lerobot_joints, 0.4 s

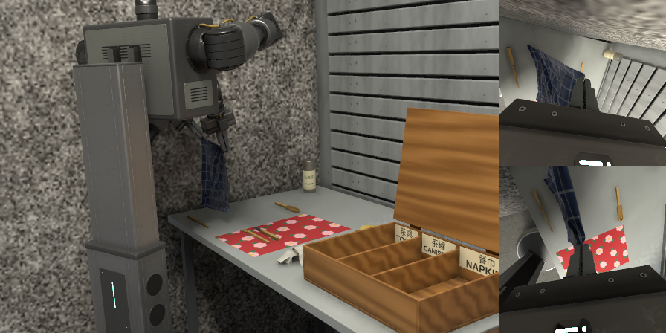R joints 99 -13 -114 117 -74 -18 156, 391 21 291, 30 1 -95, 85 -45 27, 3. L joints 5 -4 -7 137 28 -105 45, 472 203 317, 60 -24 -76, 67 -36 65, 2. Torso joints 945. Base. Camera -1172 -1233 639, 79 58 -21, 58 -81 -6
{"right_j1.pos": 98.9, "right_j2.pos": -13.4, "right_j3.pos": -114.1, "right_j4.pos": 116.7, "right_j5.pos": -73.5, "right_j6.pos": -17.7, "right_j7.pos": 155.9, "right_grip.pos": 3, "left_j1.pos": 5.4, "left_j2.pos": -3.5, "left_j3.pos": -7.1, "left_j4.pos": 137.1, "left_j5.pos": 27.9, "left_j6.pos": -105.4, "left_j7.pos": 45.3, "left_grip.pos": 1, "t1.pos": 944.8, "forward.pos": 0.0, "left.pos": 0.0, "turn_left.pos": 0.0}

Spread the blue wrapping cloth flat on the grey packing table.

{"right_j1.pos": 98.9, "right_j2.pos": -13.4, "right_j3.pos": -114.1, "right_j4.pos": 116.7, "right_j5.pos": -73.5, "right_j6.pos": -17.7, "right_j7.pos": 156.0, "right_grip.pos": 1, "left_j1.pos": 5.4, "left_j2.pos": -3.6, "left_j3.pos": -7.1, "left_j4.pos": 137.1, "left_j5.pos": 28.0, "left_j6.pos": -105.3, "left_j7.pos": 45.2, "left_grip.pos": 0, "t1.pos": 944.8, "forward.pos": 0.1, "left.pos": 0.0, "turn_left.pos": 0.0}
